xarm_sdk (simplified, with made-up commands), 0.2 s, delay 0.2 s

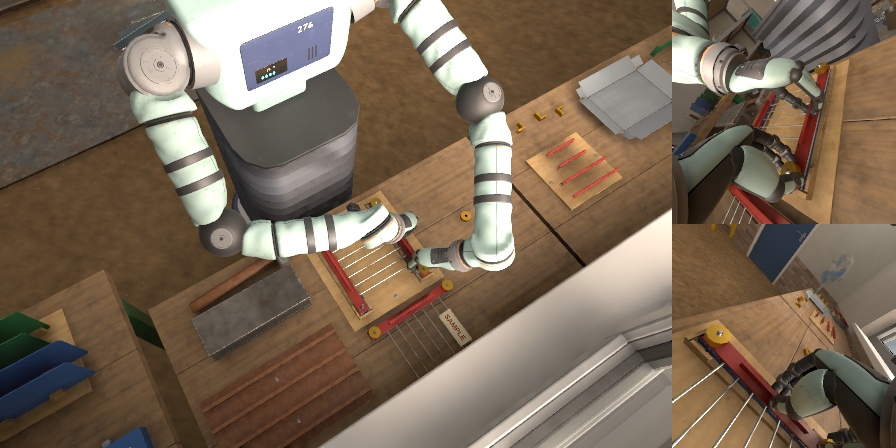R 418 91 32, 0 0 -100, 0 100 0, 1, tips 12 32 104, 20 46 105, 5 46 104. L 517 91 34, -1 -1 -100, 59 81 -1, 14, tips 18 -27 104, 22 -53 105, 3 -54 106. Base. Camera 709 -263 1001, -37 22 -90, 52 85 0
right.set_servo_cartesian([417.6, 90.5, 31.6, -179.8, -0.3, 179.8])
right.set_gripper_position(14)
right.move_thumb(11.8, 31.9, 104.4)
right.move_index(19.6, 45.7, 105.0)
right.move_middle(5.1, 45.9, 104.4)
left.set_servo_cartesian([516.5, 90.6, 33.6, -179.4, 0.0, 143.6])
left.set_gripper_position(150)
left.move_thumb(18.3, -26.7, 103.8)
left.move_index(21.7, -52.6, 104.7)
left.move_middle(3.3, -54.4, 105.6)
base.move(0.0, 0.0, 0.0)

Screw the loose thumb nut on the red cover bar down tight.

right.set_servo_cartesian([417.3, 90.2, 28.9, -179.8, -0.3, 179.9])
right.set_gripper_position(78)
right.move_thumb(11.9, 28.6, 104.6)
right.move_index(19.7, 49.0, 105.1)
right.move_middle(5.4, 49.5, 104.7)
left.set_servo_cartesian([517.3, 89.2, 33.7, -179.4, 0.0, 143.2])
left.set_gripper_position(215)
left.move_thumb(17.0, -23.6, 103.6)
left.move_index(22.0, -56.4, 104.8)
left.move_middle(3.2, -58.4, 105.5)
